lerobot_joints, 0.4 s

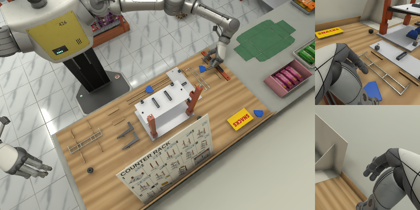R joints 116 90 -132 116 -8 -9 117, 659 -281 1059, 42 20 -89, 80 39 46, 57, tips 13 14 134, 26 87 136, 6 88 136, -11 44 72. L joints 47 78 -52 40 143 -85 -46, 547 639 841, -23 -53 -81, -92 40 0, 36, tips 13 -15 134, 16 -87 136, 6 -47 81, -11 -43 72. Torso joints 626. Base. Camera 920 67 1701, -33 19 -92, 54 84 -2
{"right_j1.pos": 116.1, "right_j2.pos": 89.7, "right_j3.pos": -131.5, "right_j4.pos": 115.9, "right_j5.pos": -8.0, "right_j6.pos": -8.6, "right_j7.pos": 116.6, "right_grip.pos": 55, "right_thumb_x.pos": 12.7, "right_thumb_y.pos": 14.4, "right_thumb_z.pos": 134.0, "right_index_x.pos": 26.0, "right_index_y.pos": 87.4, "right_index_z.pos": 135.6, "right_middle_x.pos": 6.4, "right_middle_y.pos": 87.6, "right_middle_z.pos": 135.8, "right_ring_x.pos": -10.5, "right_ring_y.pos": 43.6, "right_ring_z.pos": 71.5, "left_j1.pos": 46.8, "left_j2.pos": 77.6, "left_j3.pos": -51.6, "left_j4.pos": 39.8, "left_j5.pos": 142.9, "left_j6.pos": -85.2, "left_j7.pos": -46.2, "left_grip.pos": 35, "left_thumb_x.pos": 12.6, "left_thumb_y.pos": -14.5, "left_thumb_z.pos": 134.2, "left_index_x.pos": 15.7, "left_index_y.pos": -86.9, "left_index_z.pos": 135.5, "left_middle_x.pos": 6.3, "left_middle_y.pos": -46.7, "left_middle_z.pos": 80.6, "left_ring_x.pos": -11.0, "left_ring_y.pos": -43.5, "left_ring_z.pos": 71.8, "t1.pos": 625.8, "forward.pos": 0.0, "left.pos": 0.0, "turn_left.pos": 0.0}

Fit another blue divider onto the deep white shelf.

{"right_j1.pos": 116.0, "right_j2.pos": 89.7, "right_j3.pos": -131.5, "right_j4.pos": 115.9, "right_j5.pos": -8.0, "right_j6.pos": -8.6, "right_j7.pos": 116.6, "right_grip.pos": 55, "right_thumb_x.pos": 12.4, "right_thumb_y.pos": 14.9, "right_thumb_z.pos": 134.0, "right_index_x.pos": 26.0, "right_index_y.pos": 87.5, "right_index_z.pos": 135.6, "right_middle_x.pos": 6.6, "right_middle_y.pos": 88.3, "right_middle_z.pos": 135.8, "right_ring_x.pos": -10.5, "right_ring_y.pos": 43.4, "right_ring_z.pos": 70.8, "left_j1.pos": 46.5, "left_j2.pos": 78.0, "left_j3.pos": -51.6, "left_j4.pos": 40.9, "left_j5.pos": 143.2, "left_j6.pos": -84.7, "left_j7.pos": -45.9, "left_grip.pos": 35, "left_thumb_x.pos": 12.5, "left_thumb_y.pos": -14.5, "left_thumb_z.pos": 134.1, "left_index_x.pos": 15.7, "left_index_y.pos": -86.8, "left_index_z.pos": 135.5, "left_middle_x.pos": 6.8, "left_middle_y.pos": -46.7, "left_middle_z.pos": 80.4, "left_ring_x.pos": -11.0, "left_ring_y.pos": -43.8, "left_ring_z.pos": 71.6, "t1.pos": 625.8, "forward.pos": 0.0, "left.pos": 0.0, "turn_left.pos": 0.0}
